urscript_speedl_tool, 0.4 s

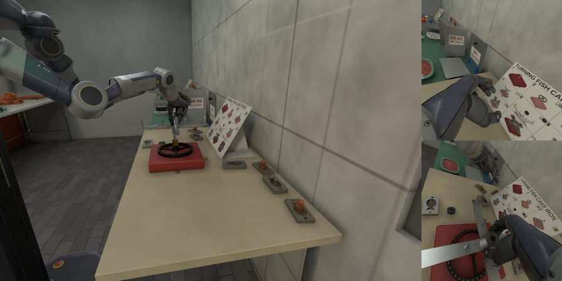R -169 239 976, -11 99 5, 44 0 90, 25, tips 16 26 124, 25 67 126, 6 64 125, -10 43 56, -22 42 51. L -132 194 1248, 81 57 -11, -14 0 -99, 43, tips 15 -18 124, 24 -75 125, 6 -75 125, -10 -40 66, -21 -40 59. Base. Camera 443, 0 33 95, 100 0 0

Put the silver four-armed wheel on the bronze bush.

speedl(in_tool([-0.002, 0.001, 0.022, 0.00, 0.01, 0.00]), a=5) # right
rq_move(229) # right
set_thumb([0.000, 0.000, 0.000]) # right
set_index([0.000, 0.000, 0.000]) # right
set_middle([0.000, 0.000, 0.000]) # right
set_ring([0.000, 0.000, 0.000]) # right
set_little([0.000, 0.000, 0.000]) # right
speedl(in_tool([0.000, 0.000, 0.000, 0.00, 0.00, 0.00]), a=5) # left
rq_move(143) # left
set_thumb([0.000, 0.000, 0.000]) # left
set_index([0.000, 0.000, 0.000]) # left
set_middle([0.000, 0.000, 0.000]) # left
set_ring([0.000, 0.000, 0.000]) # left
set_little([0.000, 0.000, 0.000]) # left
set_base([0.000, 0.000, 0.000])
